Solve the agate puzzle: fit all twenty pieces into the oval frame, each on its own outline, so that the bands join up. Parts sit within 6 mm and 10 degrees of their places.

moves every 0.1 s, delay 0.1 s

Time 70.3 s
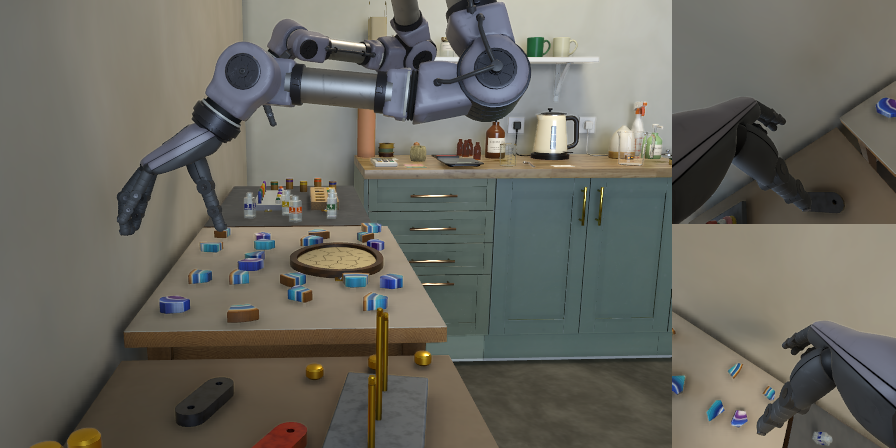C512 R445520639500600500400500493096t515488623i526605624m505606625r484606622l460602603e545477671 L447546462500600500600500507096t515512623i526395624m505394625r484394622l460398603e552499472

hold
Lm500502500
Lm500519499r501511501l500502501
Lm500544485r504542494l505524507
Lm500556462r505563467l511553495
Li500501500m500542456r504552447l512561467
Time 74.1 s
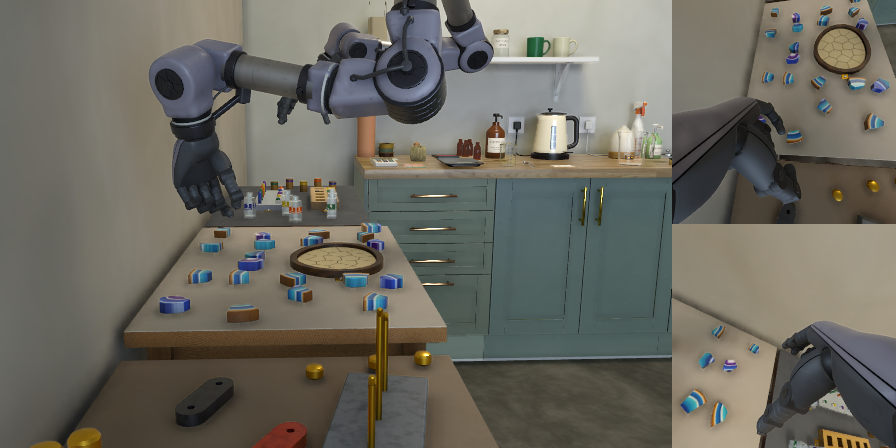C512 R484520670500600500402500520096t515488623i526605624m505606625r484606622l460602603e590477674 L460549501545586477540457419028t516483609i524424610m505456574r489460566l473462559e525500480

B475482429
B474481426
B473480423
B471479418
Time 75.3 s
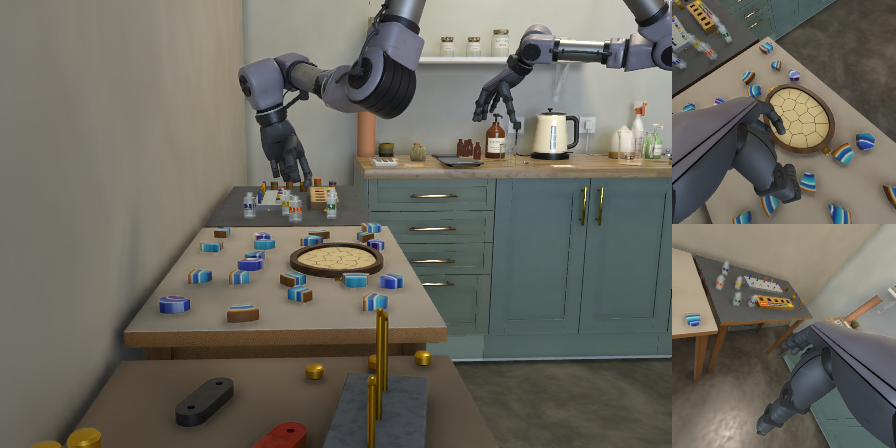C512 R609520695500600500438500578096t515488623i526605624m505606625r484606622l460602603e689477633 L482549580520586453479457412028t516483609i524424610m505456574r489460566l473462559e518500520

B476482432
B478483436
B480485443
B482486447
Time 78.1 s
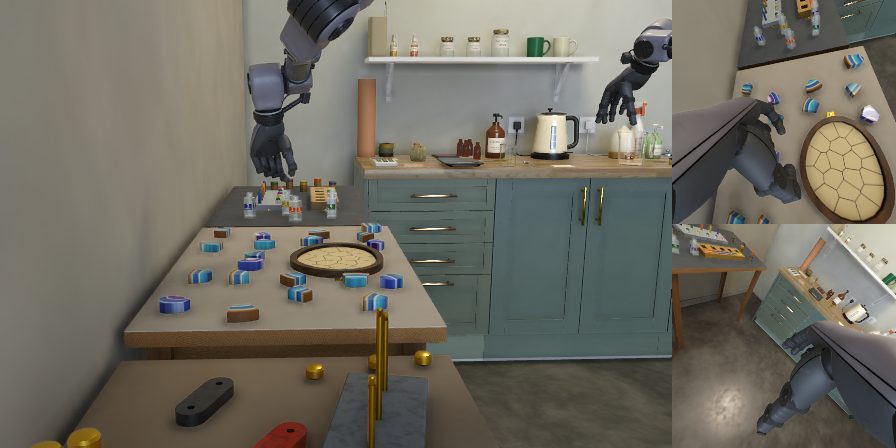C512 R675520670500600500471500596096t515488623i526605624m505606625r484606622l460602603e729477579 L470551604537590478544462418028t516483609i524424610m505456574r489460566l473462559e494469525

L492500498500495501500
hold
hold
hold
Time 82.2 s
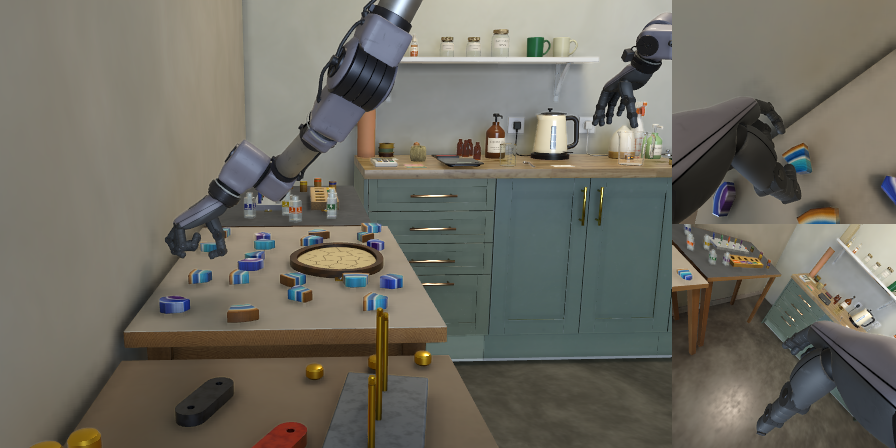C512 R663520640500600500468500595096t515488623i526605624m505606625r484606622l460602603e720477552 L429586561500600500600500504029t516484609i524423610m505456574r489460566l473462559e510497518

L501518499
L500519499
L500515500
L501511500t500496500i500502500
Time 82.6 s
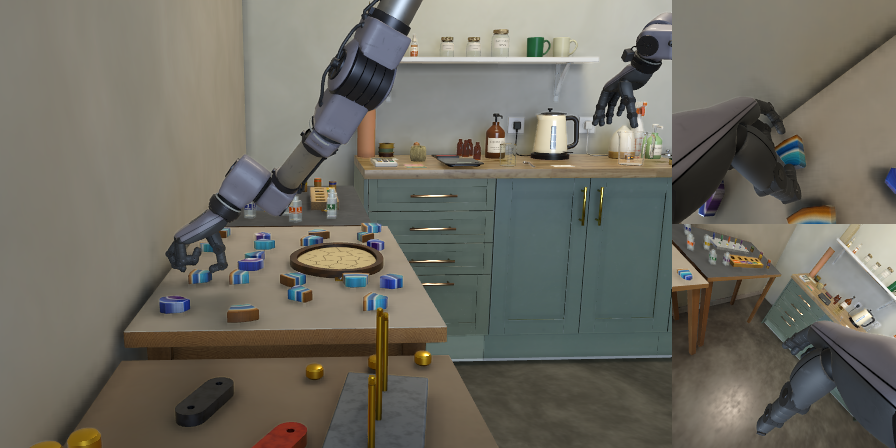C512 R663520640500600500468500595096t515488623i526605624m505606625r484606622l460602603e720477552 L430593560500600500600500504029t516484609i524423610m505456574r489460566l473462559e510497524

L500506500t500493500i500505500
hold
L500500500i500505500
Lt500502499i500501499
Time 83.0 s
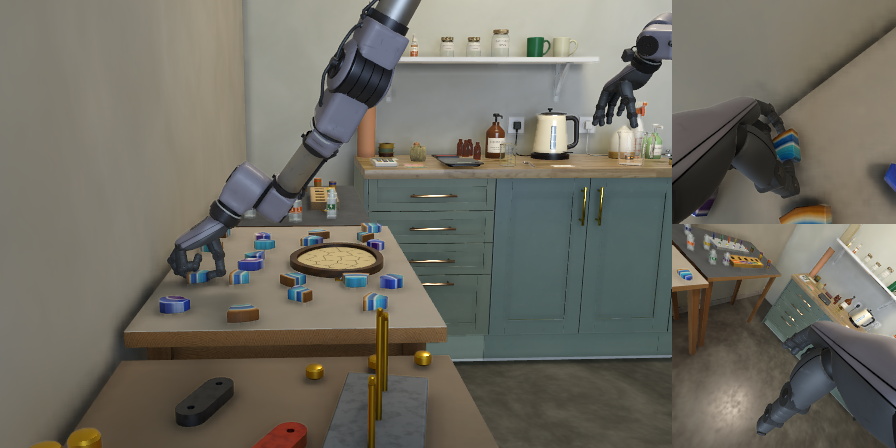C512 R663520640500600500468500595096t515488623i526605624m505606625r484606622l460602603e720477552 L430595560500600500600500504022t516478609i523427610m505456574r489460566l473462559e510496530

Lt500498499i500504499m500500498r500500498l500500499
Lt501494498i500507497m500500497r500500497l500500497
Lt501492498m500500497
L499498500t501492498i500508497m500500497r500500497
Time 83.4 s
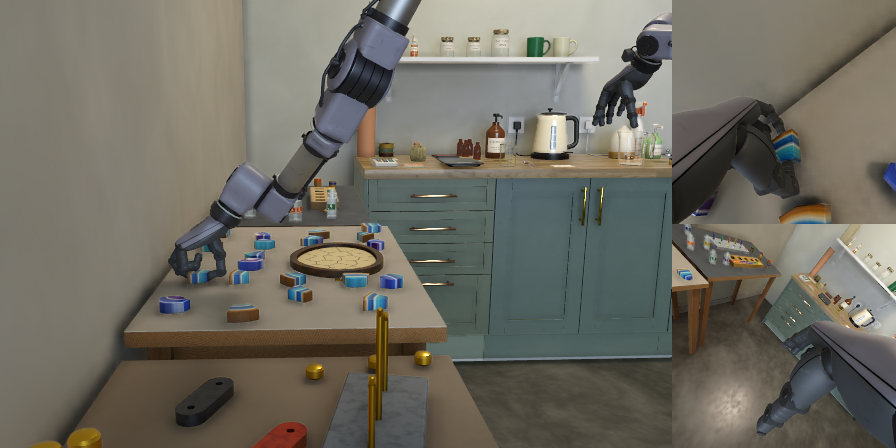C512 R663520640500600500468500595096t515488623i526605624m505606625r484606622l460602603e720477552 L430595560500600500600500504021t516478608i523429609m505456572r489460564l473462558e510496530

L499492500t501492498m500500497r500500497l500500498
L500486500500502500500m500500497l500500498
L505481501500507500500m500500497r500500497l500500498
L511479503500513500500m500500497l500500498
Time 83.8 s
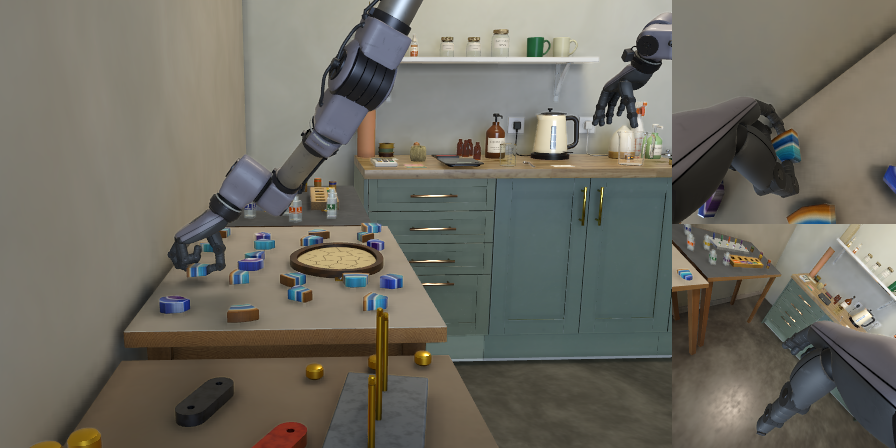C512 R663520640500600500468500595096t515488623i526605624m505606625r484606622l460602603e720477552 L431589560500600500600500500020t515478608i523429609m505456568r489460560l473462555e511497520

L519481505500522500500
L525485507500530500500m500500497r500499497l500499498
L529492509500534499500
L531498510501536499500
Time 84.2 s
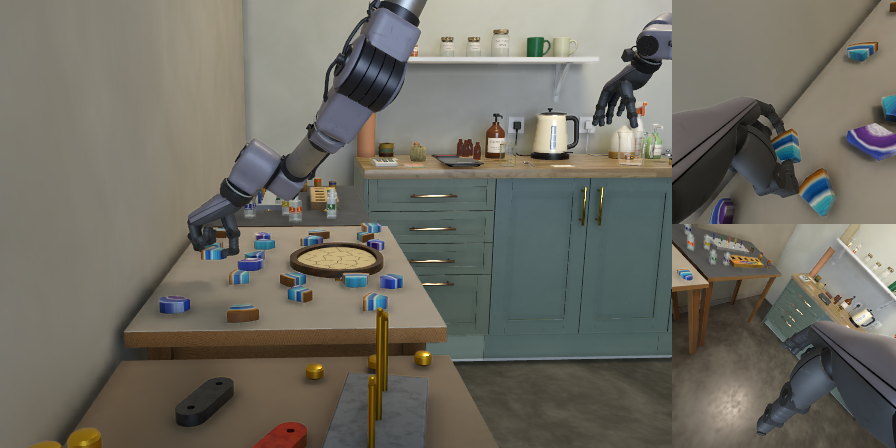C512 R663520640500600500468500595096t515488623i526605624m505606625r484606622l460602603e720477552 L441583563500600499592500460020t515478608i523429609m505456565r488459557l473462553e513496502

L531500510501538500500m500499498r500499499l500499499
L530500508500537500500
L529499509500536499500
L530499510501537499500t501492498r500499499l500499499
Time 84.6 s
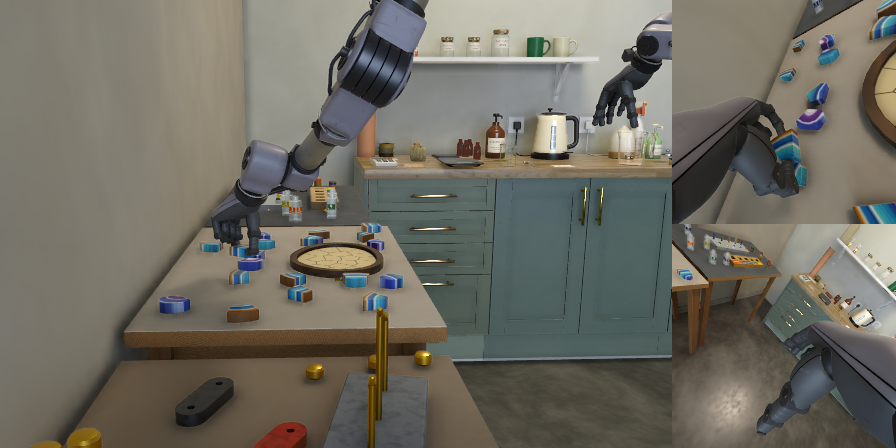C512 R663520640500600500468500595096t515488623i526605624m505606625r484606622l460602603e720477552 L454583567500600499556500417021t515478608i523429609m505455563r488458556l472461552e514494495

L531500510501538499500
L530500510501537499500
L530499510500537499500
L530499510500537499500
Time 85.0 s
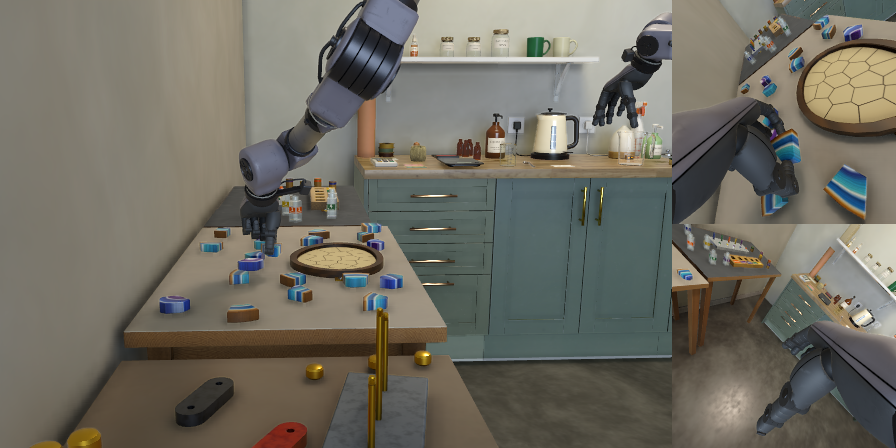C512 R663520640500600500468500595096t515488623i526605624m505606625r484606622l460602603e720477552 L466584571500600500510500401021t515478608i523429609m505455563r488457555l472460551e510491493

L530499510500537499500
L530499510500538499500
L530500511500538499500
L531500511500537499500
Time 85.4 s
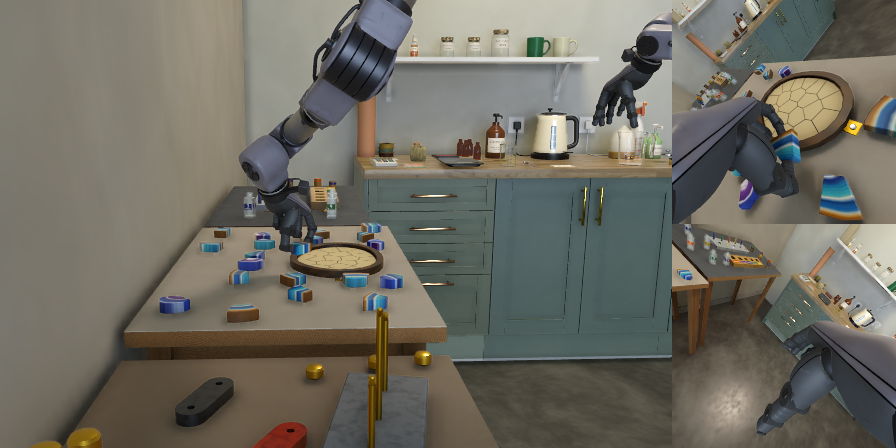C512 R663520640500600500468500595096t515488623i526605624m505606625r484606622l460602603e720477552 L480583575500600500456500410021t515478608i523429609m505455563r488457555l472460551e508492499

L531500510500537499500
L530500509500537499500
L530500510499538500500
L531500511499537500500
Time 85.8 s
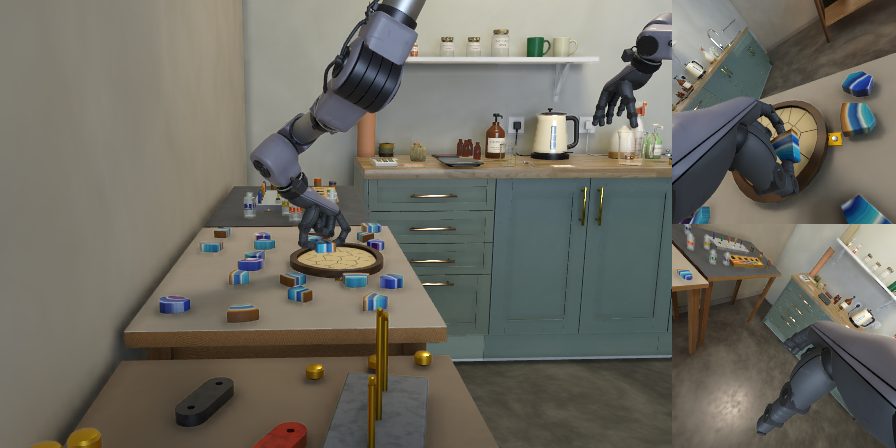C512 R663520640500600500468500595096t515488623i526605624m505606625r484606622l460602603e720477552 L493583579500600501414500449021t515478608i523429609m505455563r488457555l472460551e512497510

L531501511499536499500
L531502510499537500500
L528504510499534500500
L526506508499531500500
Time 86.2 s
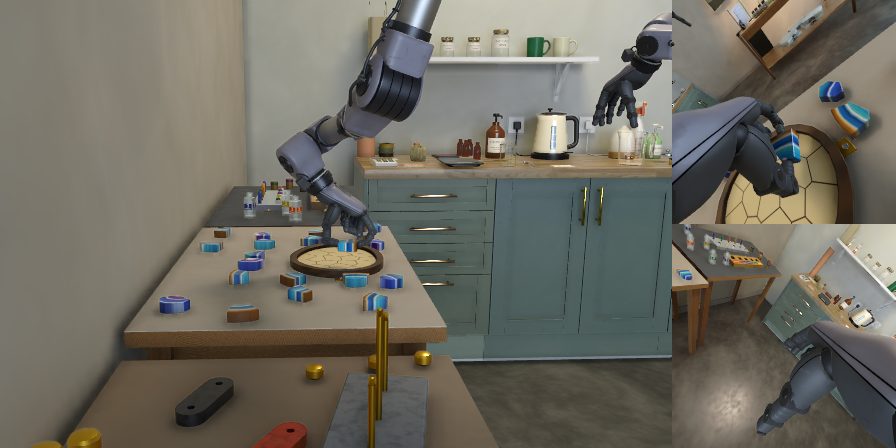C512 R663520640500600500468500595096t515488623i526605624m505606625r484606622l460602603e720477551 L508584584500600501400500507021t515478608i523429609m505455563r488457555l472460551e525502530

L520507507499524500500
L513508505499515500500
L506505503499507500500
hold
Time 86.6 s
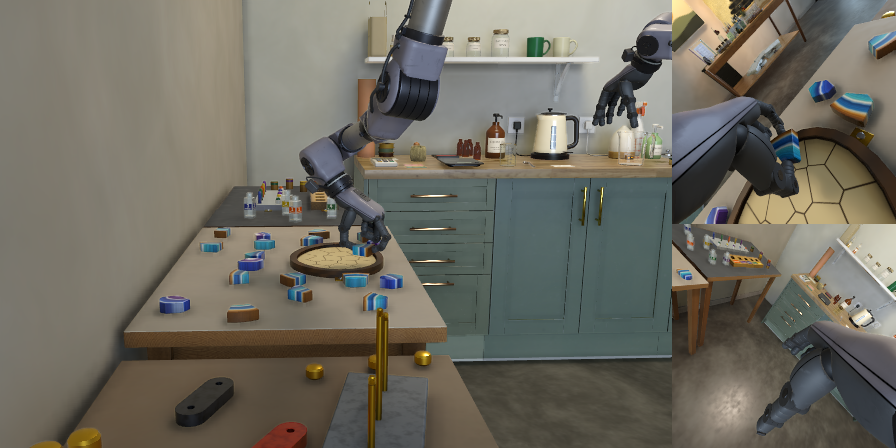C512 R663520640500600500468500595096t515488623i526605624m505606625r484606622l460602603e720477552 L514587586501600500405501531021t515478608i523429609m505455563r488457555l472460551e530502538

L500500500
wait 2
L499501500
L499503500
L499504501
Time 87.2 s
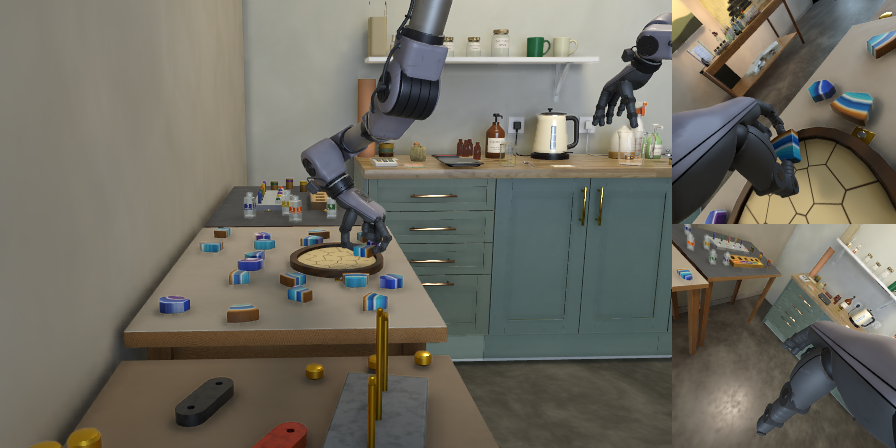C512 R663520640500600500468500595096t515488623i526605624m505606625r484606622l460602603e720477552 L514587586501600500405501531021t515478608i523429609m505455563r488457555l472460551e531502540

L500504501
L500505500
L500505500
L500505500
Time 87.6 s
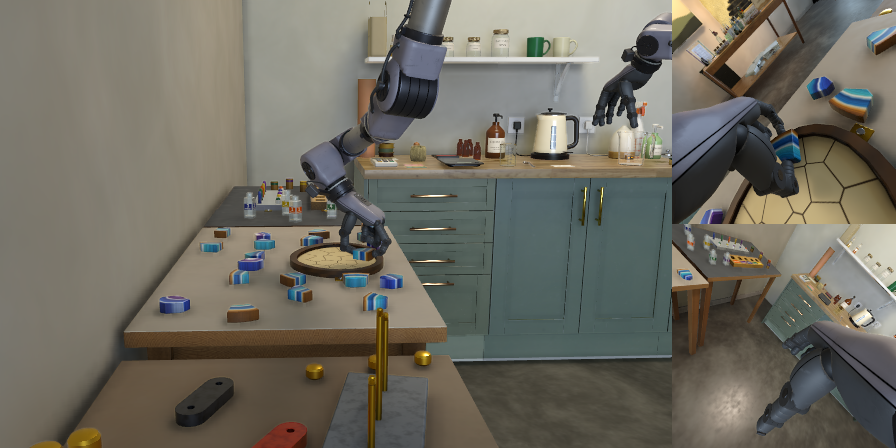C512 R663520640500600500468500595096t515488623i526605624m505606625r484606622l460602603e720477552 L514590586501600500405501531021t515478608i523429609m505455563r488457555l472460551e530502541

L500504500
L500505500
L500505500
hold
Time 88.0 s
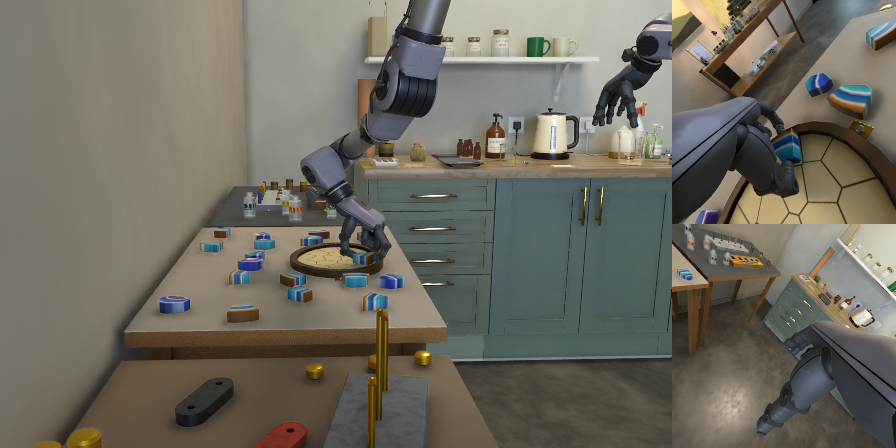C512 R663520640500600500468500595096t515488623i526605624m505606625r484606622l460602603e720477552 L514592586501600500405501531021t515478608i523429609m505455563r488457555l472460551e530501543

hold
hold
L500501500t501496499i500504499
Lt500499500i500501500
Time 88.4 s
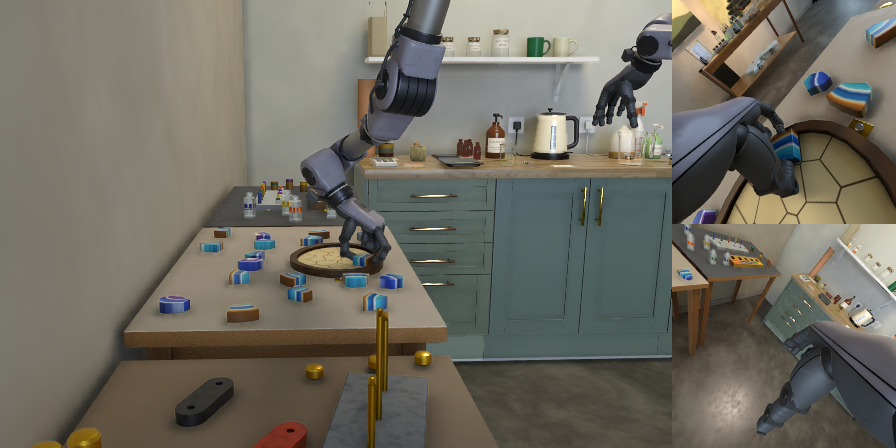C512 R663520640500600500468500595096t515488623i526605624m505606625r484606622l460602603e720477552 L514593586500600500405501531021t515478608i523429609m505455563r488457555l472460551e530501544

Lt500501500i500499500
Lt500501500
Lt500501500i500499500
Lt500501500i500499500
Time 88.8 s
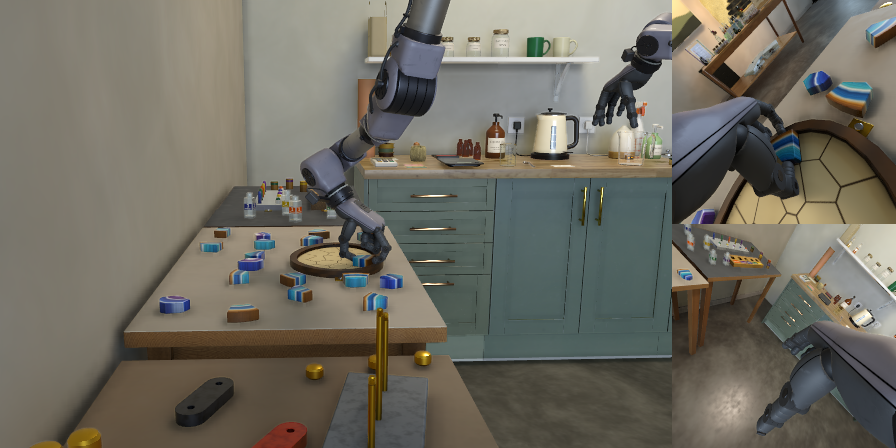C512 R663520640500600500468500595096t515488623i526605624m505606625r484606622l460602603e720477552 L514593586501600500405501531023t515480609i523427609m505455563r488457555l472460551e530501544

L500499500t500503500i500496500
L500498500
L500495500i500498500m500501502r500501502l500501502
L501491498500501500500m500501506r500501505l500501504
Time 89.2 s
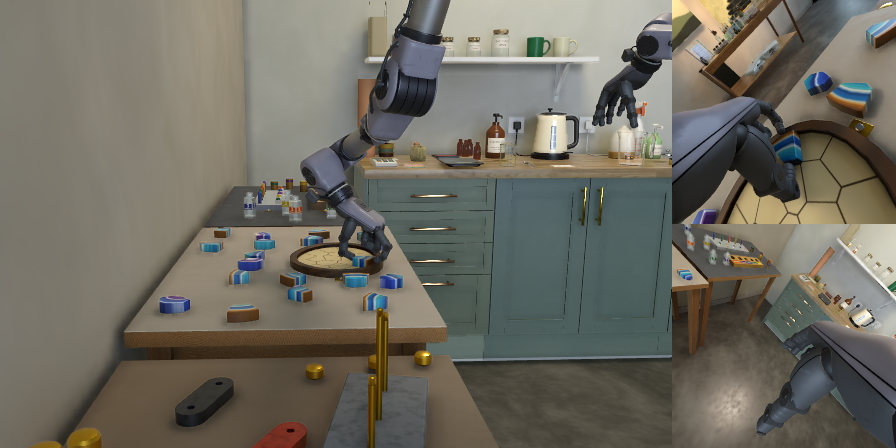C512 R663520640500600500468500595096t515488623i526605624m505606625r484606622l460602603e720477552 L514592586500600500405501531028t515482609i524424609m505455563r488457555l472460551e530501544

L504488490500504500500m500500507r500501505l501502505
L508487479500507500500m500500506r500501505l500502505
L515489464500512500500m500500506r500501505l500501504
L520492454500517500500r500501505l500500503
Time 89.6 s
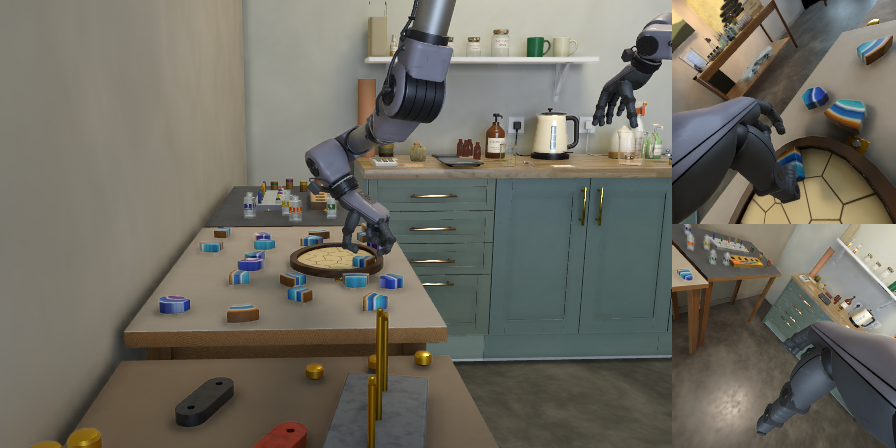C512 R663520640500600500468500595096t515488623i526605624m505606625r484606622l460602603e720477552 L516587580500600500408500539028t515483609i524424609m505456570r489459561l473462557e533504535

L521497451500518500500l500500502
L519502454500517500500m500500501
L515504464499513500500m500500501r500500501
L510505477499508500500
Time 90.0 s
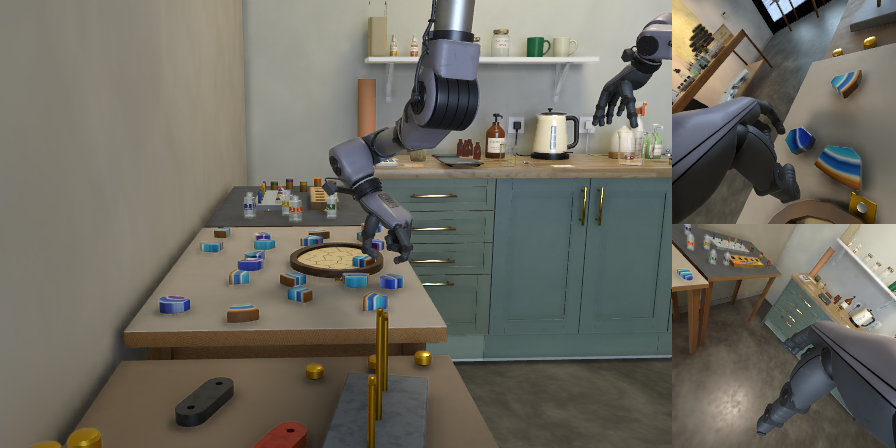C512 R663520640500600500468500595096t515488623i526605624m505606625r484606622l460602603e720477552 L525586559500600500421500561027t515483609i524424609m505456574r489460565l473462559e544506517

L504503490500504500500
hold
hold
hold
hold
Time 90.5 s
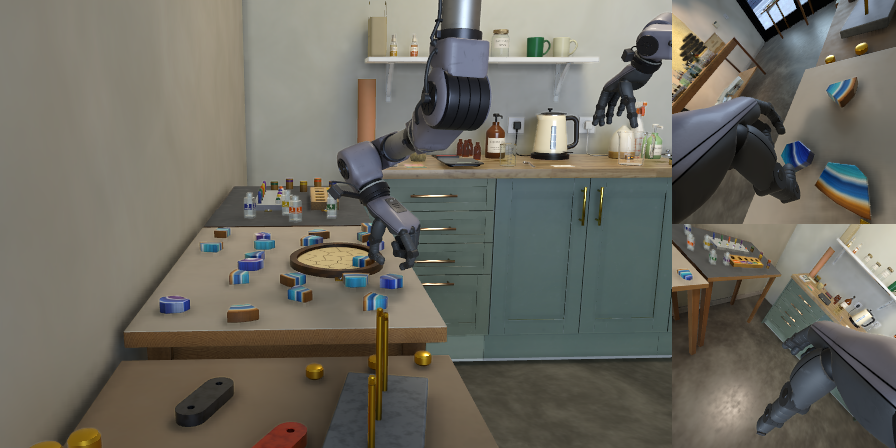C512 R663520640500600500468500595096t515488623i526605624m505606625r484606622l460602603e720477552 L527587555500600500424500565027t515483609i524424609m505456574r489460566l473462559e547506513

L500505499500501500500
L500510499
L501514499
L500515500
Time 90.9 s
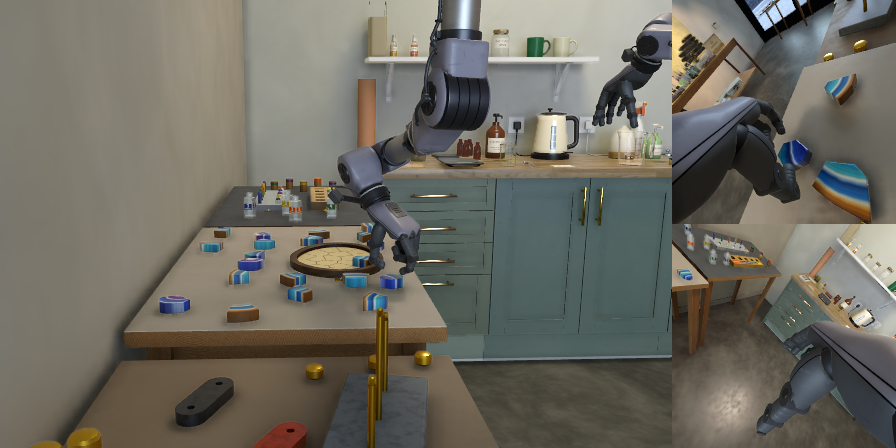C512 R663520640500600500468500595096t515488623i526605624m505606625r484606622l460602603e720477552 L527590555500600500425500566027t515483609i524424609m505456574r489460566l473462559e547506514

L500512500
L500508500t501497500i500501501
L500505500t501494500i500505501
hold
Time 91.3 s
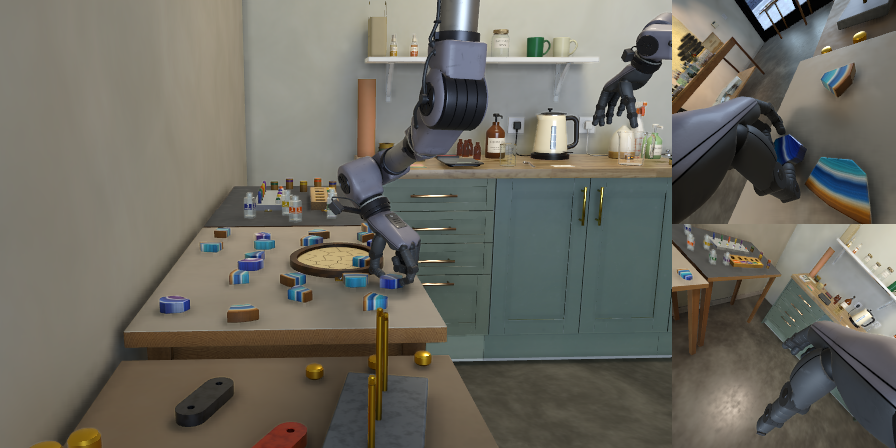C512 R663520640500600500468500595096t515488623i526605624m505606625r484606622l460602603e720477552 L527595555500600500425500566026t515482609i524425610m505456574r489460566l473462559e547506517

Li500505500
L500500500t500501499i500501499
Lt500499499i500504498m500500499r500500499
Lt500495498i499506497m500500497r500500497l500500498
Lt500493498i499508497
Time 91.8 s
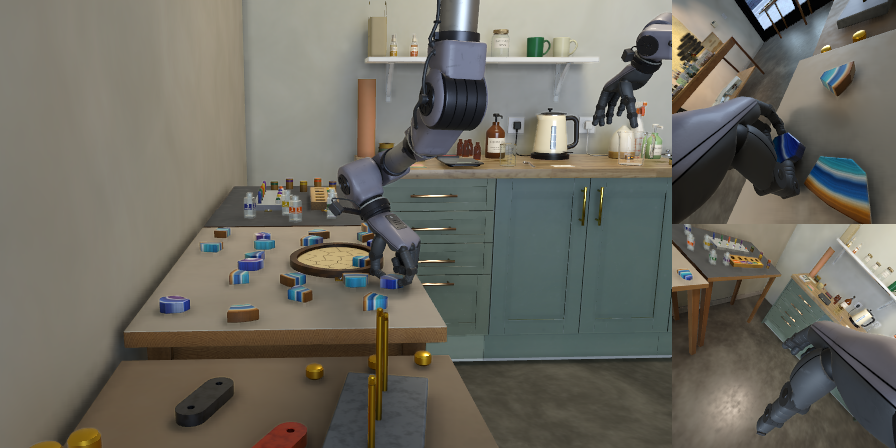C512 R663520640500600500468500595096t515488623i526605624m505606625r484606622l460602603e720477552 L527595555500600500425500566021t516479608i523429609m505456574r489460566l473462559e547506517

L500498500m500500497r500500497l500500497
L500492500t501492498i499508498m500500497r500500497
L499486500500499500500m500500497l500500498
L497481502499494500500m500500497r500500497l500500498
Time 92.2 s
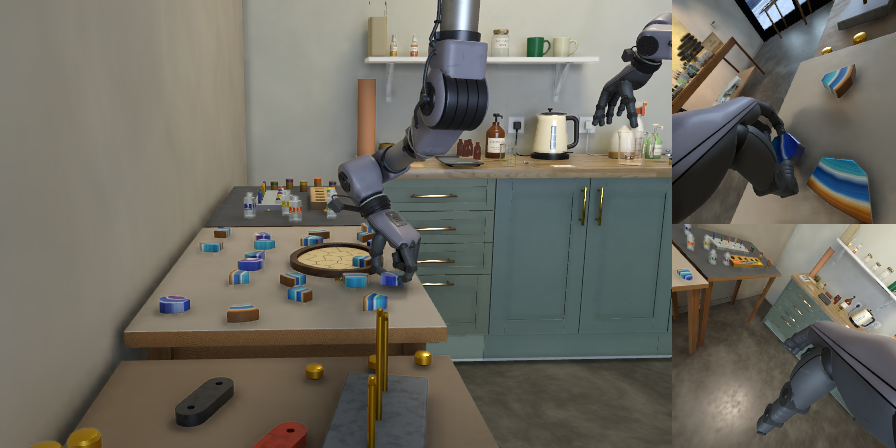C512 R663520640500600500468500595096t515488623i526605624m505606625r484606622l460602603e720477552 L527593555500600500425500566019t515478608i523430609m505456570r489460561l473462556e547506516

L495479505499487500500m500500497r500499497l500500498
L492481509500478500500
L489485511500470500500m500500497r500499497l500499498
L487492513500466499500
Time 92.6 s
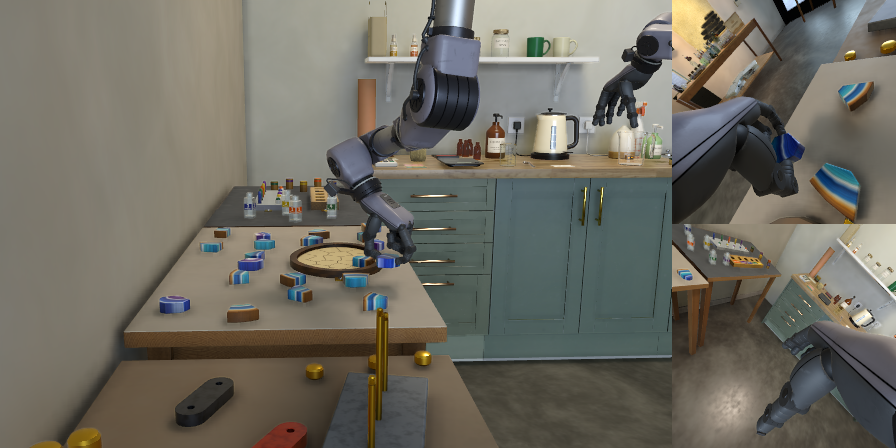C512 R663520640500600500468500595096t515488623i526605624m505606625r484606622l460602603e720477552 L524584558499600500411500545019t515477608i523430610m505456566r488459558l473462554e543505511

L486497514501463499500m500500497r500499498l500499498
L486500514501463500500
L486500514500462500500
L486500515501462499500m500499499r500499500l500499499
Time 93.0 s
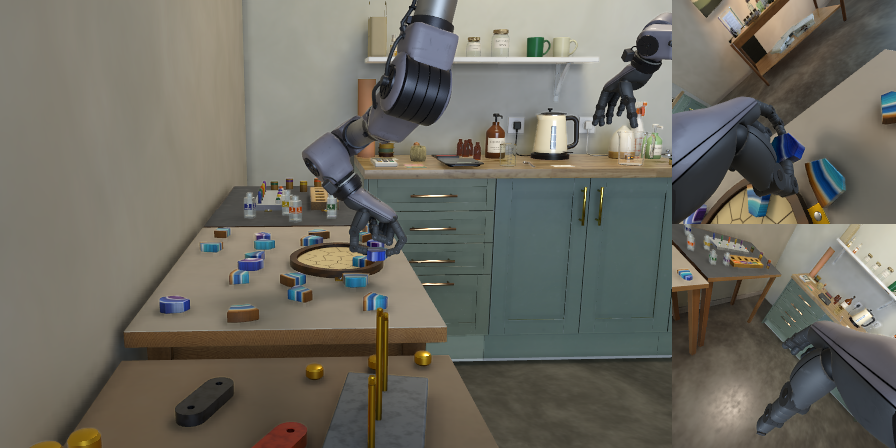C512 R663520640500600500468500595096t515488623i526605624m505606625r484606622l460602603e720477552 L518583564500600499400500492019t515477608i523430610m505456563r488458556l473461552e530502503

L486500515501462500500
L486501513501463500500
L486501514501462500500
L485500514501463500500
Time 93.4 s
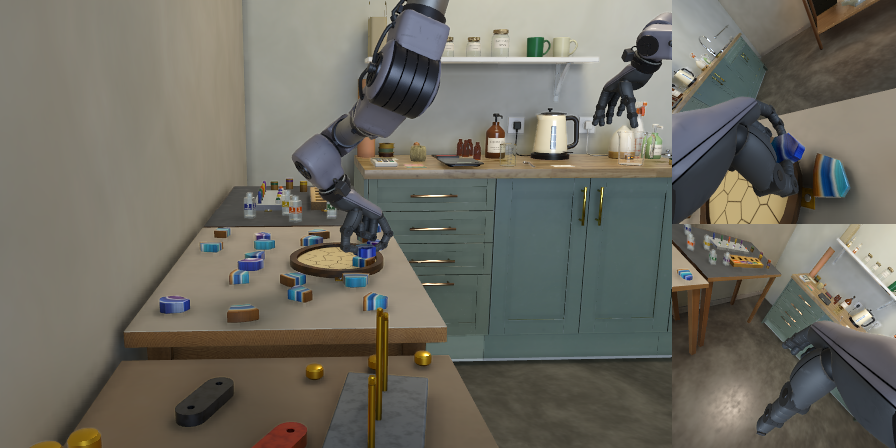C512 R663520640500600500468500595096t515488623i526605624m505606625r484606622l460602603e720477552 L512583570501600499420500440020t515477608i523430610m505455563r488457556l472460551e525499496

L486500514500462501500
L486500514500462501500
L487501515501462501500
L486501515501463501500
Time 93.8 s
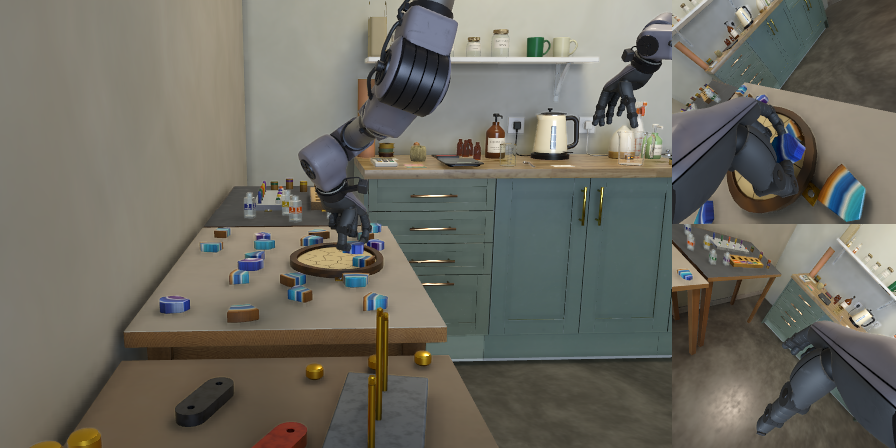C512 R663520640500600500468500595096t515488623i526605624m505606625r484606622l460602603e720477552 L506583576501600499465500406020t515477608i523430610m505455563r488457556l472460551e528498491

L486500514500462501500
L486500514500462501500
L487501515501463501500
L487501515500462501500
